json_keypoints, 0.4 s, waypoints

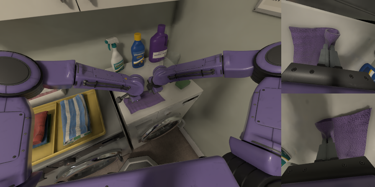R 541 -137 44, 34 11 -93, -89 -28 -36, 4. L 498 -6 44, 34 11 -93, 89 29 36, 6. Base. Head -8 52. Camera 125 -10 565, 61 -9 -79, -14 -99 0
{"right": {"points": [500.4, -150.0, 156.2, 552.1, -133.9, 48.5, 530.7, -140.6, 39.9]}, "left": {"points": [456.5, -19.5, 155.9, 509.1, -2.6, 48.6, 486.2, -10.1, 39.3]}, "base": [0.0, 0.0, 0.000], "head": [-0.140, 0.909]}

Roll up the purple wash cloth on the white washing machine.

{"right": {"points": [447.4, -167.6, 130.5, 525.2, -142.6, 42.0, 509.5, -147.7, 29.2]}, "left": {"points": [404.8, -36.8, 130.1, 484.8, -10.6, 43.6, 464.3, -17.3, 26.9]}, "base": [0.0, 0.0, 0.001], "head": [-0.138, 0.909]}
